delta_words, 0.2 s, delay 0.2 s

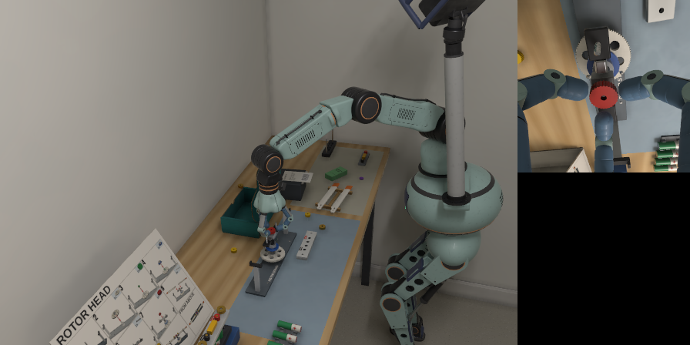R -12 916 1278, 0 100 -1, 53 -1 -85, 31, tips 0 -24 133, 20 12 132, -20 12 132. Base. Camera 1040, -3 48 88, 100 6 0

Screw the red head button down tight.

R down 1 ccw 55 tipleft 1 close 9t500505500i496498500m504497500
